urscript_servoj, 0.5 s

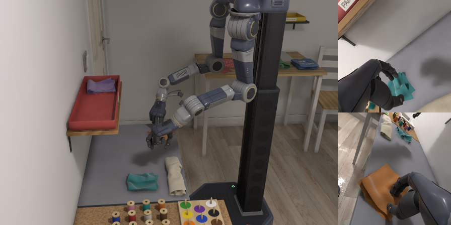R joints 16 6 -24 62 45 -54 -82, 403 -71 18, 1 2 -100, 38 93 3, 22, tips 15 27 124, 23 64 125, 6 64 125, -10 41 62, -21 40 56. L joints 43 -6 -10 94 29 -52 -44, 435 327 143, 14 0 -99, -99 1 -14, 43, tips 15 -18 124, 24 -76 126, 7 -76 126, -10 -40 66, -21 -39 60. Torso joints 760. Base. Camera 514 1616 942, -8 -89 -44, -100 9 0
servoj([0.2840, 0.0983, -0.4227, 1.0815, 0.7775, -0.9449, -1.4394]) # right
rq_move(197) # right
set_thumb([0.015, 0.027, 0.124]) # right
set_index([0.023, 0.064, 0.125]) # right
set_middle([0.006, 0.064, 0.125]) # right
set_ring([-0.010, 0.041, 0.062]) # right
set_little([-0.021, 0.040, 0.056]) # right
servoj([0.7558, -0.0987, -0.1792, 1.6319, 0.4978, -0.9107, -0.7730]) # left
rq_move(140) # left
set_thumb([0.015, -0.018, 0.124]) # left
set_index([0.024, -0.076, 0.126]) # left
set_middle([0.007, -0.076, 0.126]) # left
set_ring([-0.010, -0.040, 0.066]) # left
set_little([-0.021, -0.039, 0.060]) # left
set_torso([0.760])
set_base([0.000, 0.000, 0.0000])

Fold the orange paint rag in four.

servoj([0.2166, 0.2045, -0.4756, 0.9727, 0.8475, -1.0462, -1.5831]) # right
rq_move(198) # right
set_thumb([0.015, 0.028, 0.124]) # right
set_middle([0.006, 0.065, 0.125]) # right
set_ring([-0.010, 0.041, 0.064]) # right
set_little([-0.021, 0.040, 0.057]) # right
set_thumb([0.015, -0.017, 0.124]) # left
set_index([0.024, -0.075, 0.126]) # left
set_middle([0.006, -0.076, 0.126]) # left
set_base([0.000, 0.000, -0.0003])
